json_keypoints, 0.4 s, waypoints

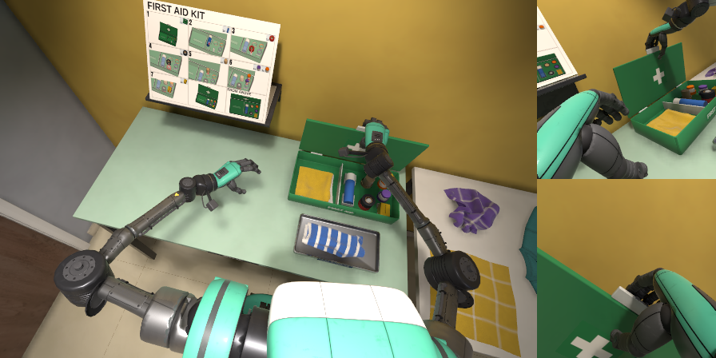R 733 -88 278, 56 1 -83, 83 0 56, 44, tips 15 18 124, 21 77 125, 4 76 125, -13 77 121, -27 78 109. L 489 265 194, 29 -58 -77, -75 36 -55, 73, tips 15 -2 125, 21 -90 125, 4 -90 125, -13 -92 122, -28 -92 108. Base. Camera 60 136 1019, 48 7 -87, 24 -97 5
{"right": {"points": [666.3, -89.3, 378.2, 706.4, -88.1, 260.7, 759.4, -87.9, 296.1], "thumb": [15.1, 17.7, 124.0], "index": [21.0, 76.7, 125.2], "middle": [4.2, 76.2, 125.2], "ring": [-12.7, 77.1, 121.5], "little": [-27.2, 78.5, 108.9]}, "left": {"points": [455.2, 333.9, 285.6, 454.5, 281.4, 168.1, 524.4, 248.0, 219.4], "thumb": [14.9, -2.5, 124.6], "index": [21.2, -90.4, 125.1], "middle": [3.6, -90.4, 125.3], "ring": [-12.6, -91.6, 122.0], "little": [-27.7, -92.0, 108.2]}, "base": [0.0, 0.0, 0.000]}

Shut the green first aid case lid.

{"right": {"points": [661.5, -88.9, 377.1, 702.0, -87.8, 259.6, 755.1, -87.6, 295.4], "thumb": [15.2, 18.7, 124.0], "index": [21.0, 75.7, 125.2], "middle": [4.2, 75.3, 125.2], "ring": [-12.7, 76.9, 121.4], "little": [-27.2, 76.9, 108.9]}, "left": {"points": [455.2, 333.9, 285.6, 454.5, 281.4, 168.2, 524.4, 248.0, 219.4], "thumb": [14.9, -2.6, 124.6], "index": [21.1, -90.6, 125.1], "middle": [3.7, -90.6, 125.3], "ring": [-12.6, -91.8, 122.0], "little": [-27.8, -93.1, 108.1]}, "base": [0.2, -0.3, 0.000]}
